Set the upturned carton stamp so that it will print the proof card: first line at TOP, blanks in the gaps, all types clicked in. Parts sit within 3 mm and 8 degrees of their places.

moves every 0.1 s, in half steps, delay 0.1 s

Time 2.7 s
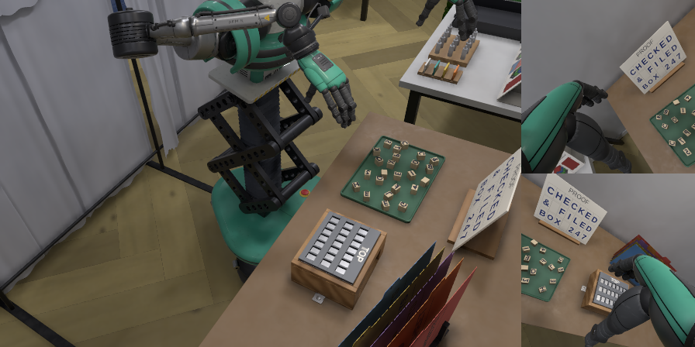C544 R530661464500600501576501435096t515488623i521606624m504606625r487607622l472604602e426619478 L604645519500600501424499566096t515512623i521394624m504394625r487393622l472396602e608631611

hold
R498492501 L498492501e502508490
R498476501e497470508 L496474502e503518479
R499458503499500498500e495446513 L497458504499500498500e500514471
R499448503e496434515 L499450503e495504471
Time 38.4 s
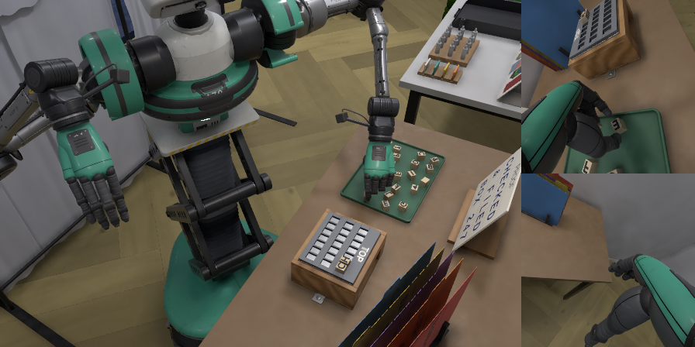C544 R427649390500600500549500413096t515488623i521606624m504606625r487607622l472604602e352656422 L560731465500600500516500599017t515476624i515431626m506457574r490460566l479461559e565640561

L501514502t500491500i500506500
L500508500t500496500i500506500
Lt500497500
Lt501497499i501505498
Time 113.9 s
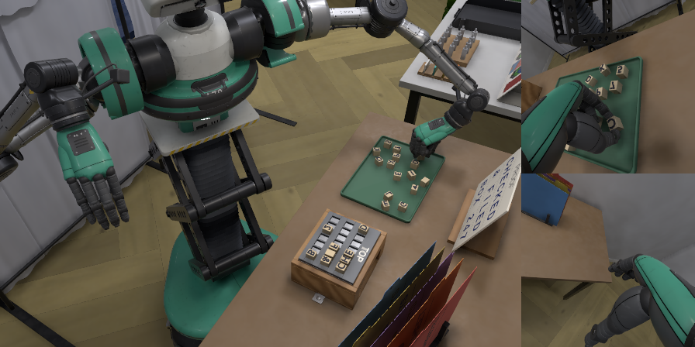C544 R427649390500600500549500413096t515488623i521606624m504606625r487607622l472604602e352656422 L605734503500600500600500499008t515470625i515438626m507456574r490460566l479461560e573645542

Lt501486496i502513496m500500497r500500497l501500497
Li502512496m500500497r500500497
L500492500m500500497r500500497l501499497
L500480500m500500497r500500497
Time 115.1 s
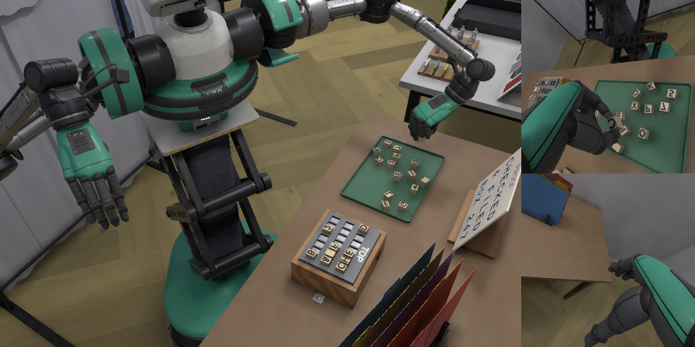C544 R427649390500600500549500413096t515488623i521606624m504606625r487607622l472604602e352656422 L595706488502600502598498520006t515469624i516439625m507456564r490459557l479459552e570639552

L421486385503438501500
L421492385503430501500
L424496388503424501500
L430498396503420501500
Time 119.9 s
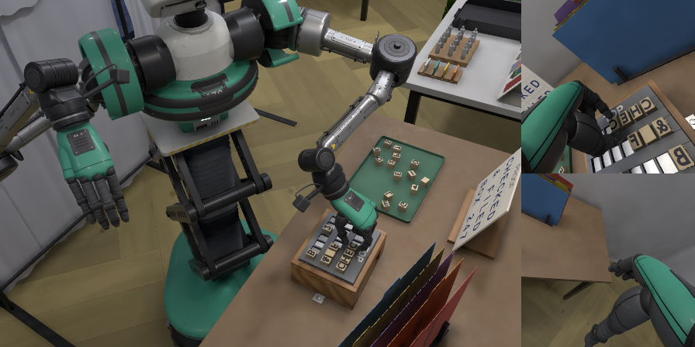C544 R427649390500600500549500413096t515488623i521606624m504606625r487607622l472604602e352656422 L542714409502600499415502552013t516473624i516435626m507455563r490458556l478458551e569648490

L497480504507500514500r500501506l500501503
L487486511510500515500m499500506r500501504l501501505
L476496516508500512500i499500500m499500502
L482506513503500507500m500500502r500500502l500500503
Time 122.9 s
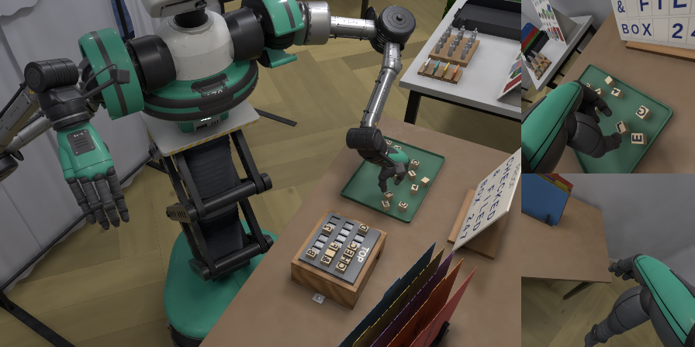C544 R427649390500600500549500413096t515488623i521606624m504606625r487607622l472604602e352656422 L574726464500600500416500445017t515475624i516431625m506456575r490460566l479461560e576649526

hold
L500502500
hold
hold
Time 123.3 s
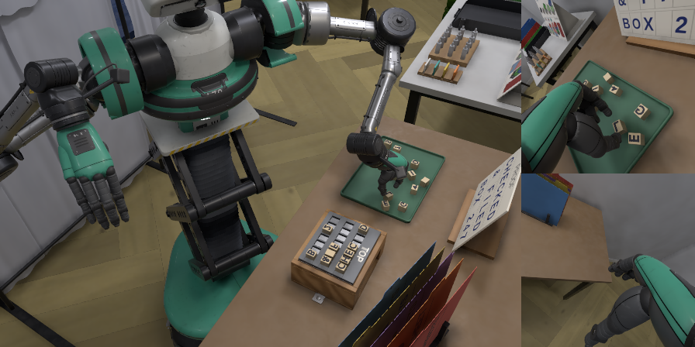C544 R427649390500600500549500413096t515488623i521606624m504606625r487607622l472604602e352656422 L574728464500600500417500444017t515475624i516431625m506456575r490460566l479461560e576649525

L499506503
L498514505501502502500
L499520503
L500520500500502500500t500498500i500503500
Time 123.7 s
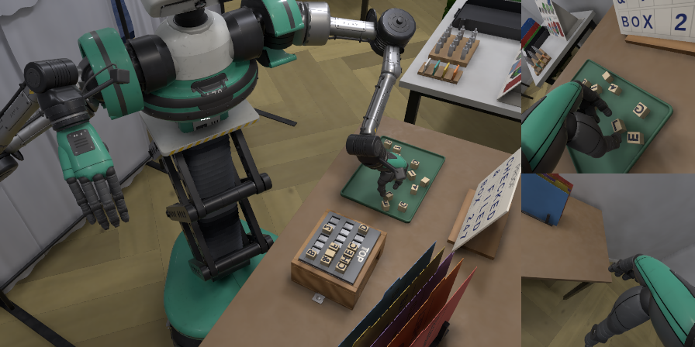C544 R427649390500600500549500413096t515488623i521606624m504606625r487607622l472604602e352656422 L574730465500600500417500444017t515475624i516431625m506456575r490460566l479461560e576650525

L500518500t500496500i500505500
L500512500t500496500
L500506500t500496500i500505500
Lt500496500i500505500
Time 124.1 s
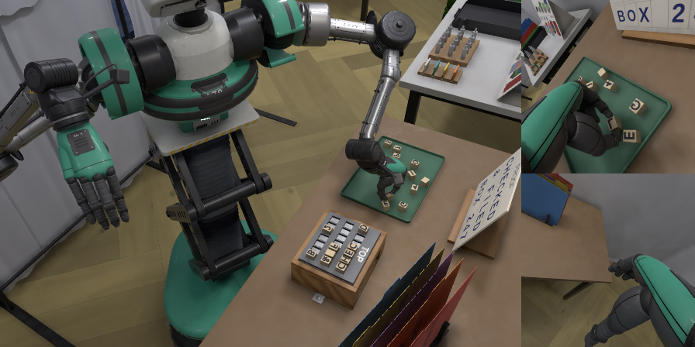C544 R427649390500600500549500413096t515488623i521606624m504606625r487607622l472604602e352656422 L574734465500600500417500445012t515472624i516435626m506456575r490460566l479461560e575651524

Lt500496500
Lt499500500i500502500
Lt500495499i501507498m500500499r500500499l500500499
Lt501490497i502512496m500500497r500500497l500500497
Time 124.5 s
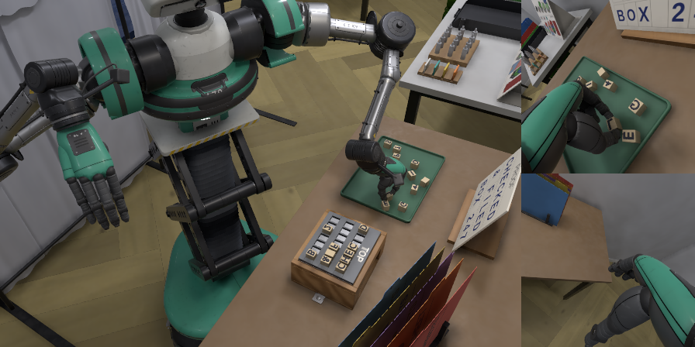C544 R427649390500600500549500413096t515488623i521606624m504606625r487607622l472604602e352656422 L574734465500600500417500445008t515470625i515437626m506456575r490460566l479461560e575651524

Lt501486496i502514495l501500497
L500494500m500500497r500500497
L500486500500502500500t501485496i502514496m500500497r500500497l501499497
L499466503498514501500m500500497
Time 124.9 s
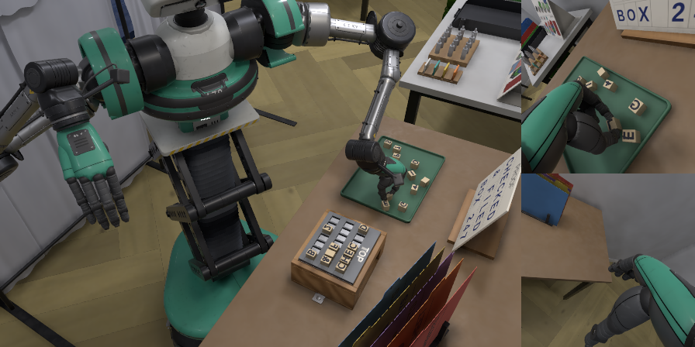C544 R427649390500600500549500413096t515488623i521606624m504606625r487607622l472604602e352656422 L574734465500600500417500445006t515469624i516440625m507456572r490460563l479461557e575651524

L499450503497528504500m500500497r500500497l500500498
L500440500495550509500t501487496i502513495m500500497r500499497l500500498
L498438496494566512500t501489497i502512496m500500497l500500498
L497440493494574514500t501490497i501510497m500500497r500499498l500499498
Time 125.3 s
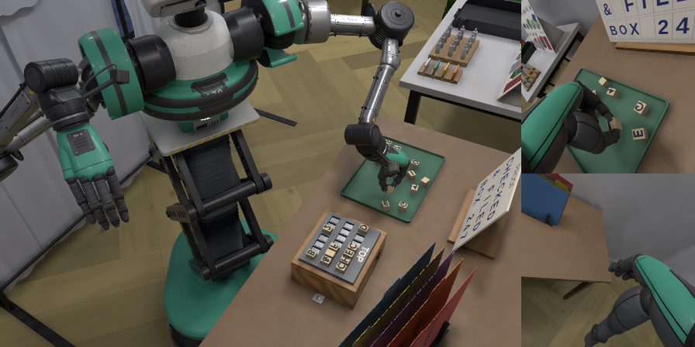C544 R427649390500600500549500413096t515488623i521606624m504606625r487607622l472604602e352656422 L574724465496600498407496463006t515469624i515440626m507456568r490460559l479460554e575647533

L493446490496576515500m500500497r500499498
L491450486498576514500m500500497l500499499
L489454481500576513500m500499498r499499499l500499499
L483460475502576513500r499499499
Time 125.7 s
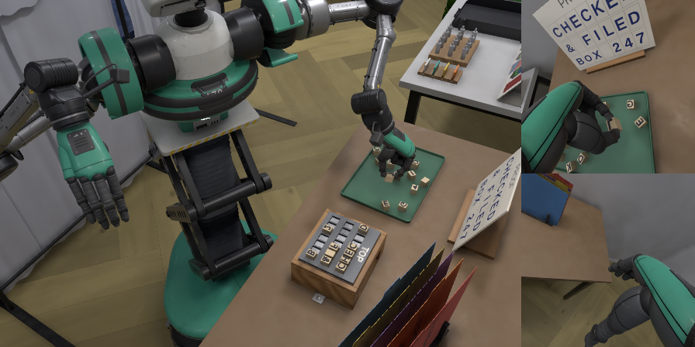C544 R427649390500600500549500413096t515488623i521606624m504606625r487607622l472604602e352656422 L572713463485599501403485517006t515469624i515439626m507456564r490458557l479459552e571641549

L479466470503576512500
L475474466503576510500t501491498r500499499
L474480464504576509500
L471486463506576508500
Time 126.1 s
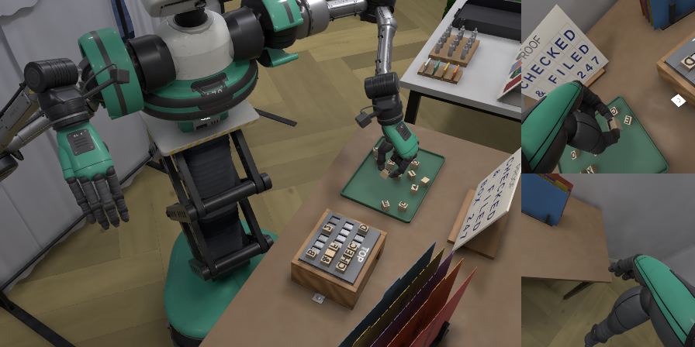C544 R427649390500600500549500413096t515488623i521606624m504606625r487607622l472604602e352656422 L567705457480597513428477566007t515469624i515439626m507455563r490457556l478459551e570639551

L470488461505578506500
L468492462504578505500i501509497
L469494464504576505500i501508497e516500450
L467496465502576504500t501491497e513498445
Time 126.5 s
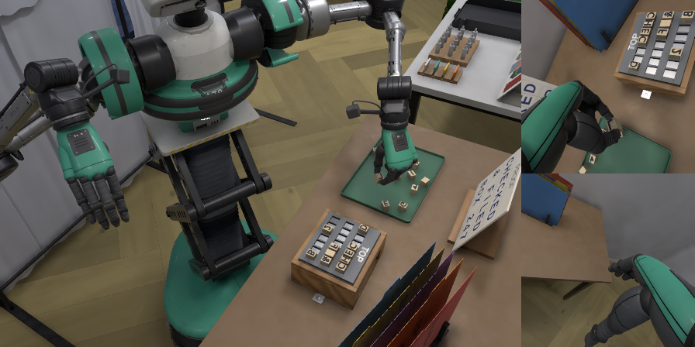C544 R427649390500600500549500413096t515488623i521606624m504606625r487607622l472604602e352656422 L561703449487595527476471592007t515469625i515439626m507455563r490457556l478459551e573640543

L469494464501578502500e513496443
L467498465501578502500t502488497i502512497
L467498465500576504500t501486496i502514496
L467500465500576504500i502514495
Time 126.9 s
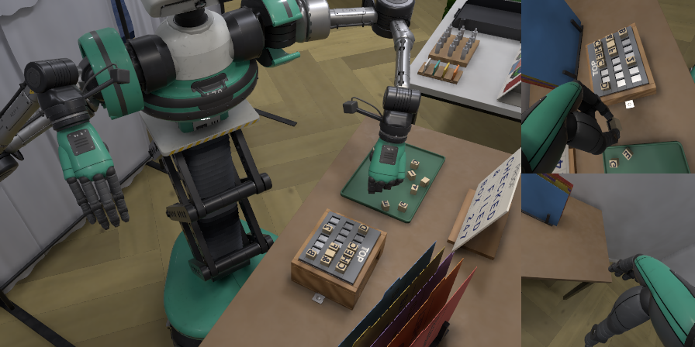C544 R427649390500600500549500413096t515488623i521606624m504606625r487607622l472604602e352656422 L555702442502595532530469590007t515469624i515439625m507455563r490457556l478459551e576640530

L467500465498576505500t501486496
L467498463498576505500t501487496
L467498465498576505500i502513496
L467498463499578507500t501486496i502514496e487506422
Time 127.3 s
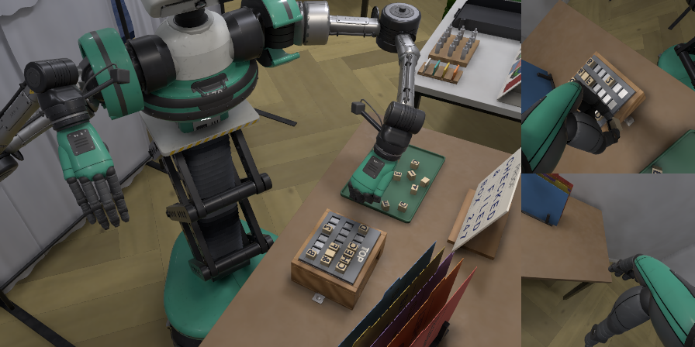C544 R427649390500600500549500413096t515488623i521606624m504606625r487607622l472604602e352656422 L549702434515595526575472560007t515469624i515439625m507455563r490457556l478459551e576642515

L467498463500578509500e481504418
L466498461501576511500e474506413
L465498459501576511500t501487496e467508412
L465508459503576510500t501488497i502513496e459510409
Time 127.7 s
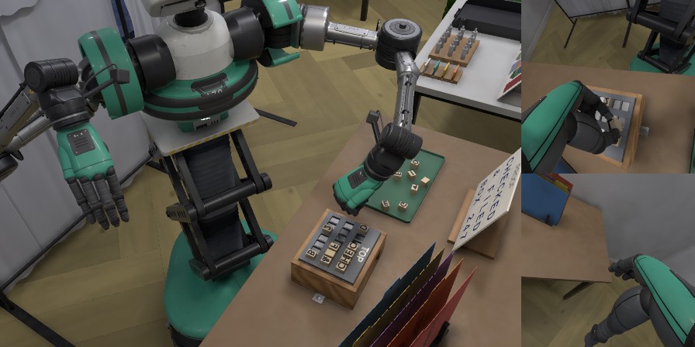C544 R427649390500600500549500413096t515488623i521606624m504606625r487607622l472604602e352656422 L542701425520597516597478510006t515469624i515439626m507455563r490457556l478459551e572643498

L467520463504574509500t501489497i502512496e451512408
L479532475506562508500t501490497i502511496
L489534487505548506500i502510497
L496528497503528501500t501490497
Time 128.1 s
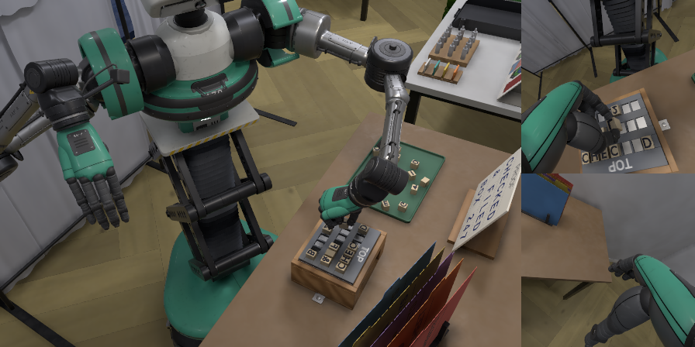C544 R427649390500600500549500413096t515488623i521606624m504606625r487607622l472604602e352656422 L535705417519598509590486460007t515469624i516439626m507455563r490457556l478459551e563646480

L500516500500512500500t501488497i501512497
Li501513496
hold
Lt501489497i502511496
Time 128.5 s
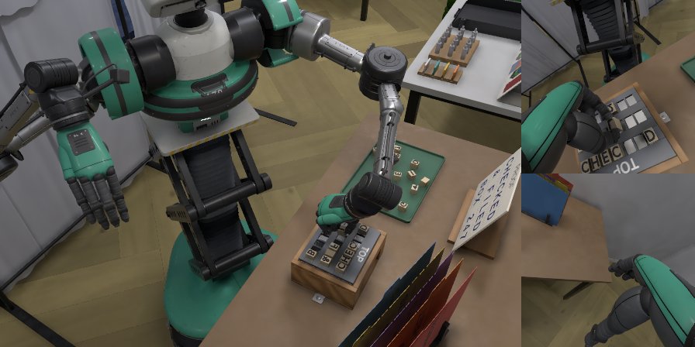C544 R427649390500600500549500413096t515488623i521606624m504606625r487607622l472604602e352656422 L535709417518598507584488448007t515469624i515439626m507455563r490457556l478459551e561648477

L500500500t501491498i501510497
Lt501492498i501508497
L502498504500498500500i501509497
L503498505503494501500t501491497
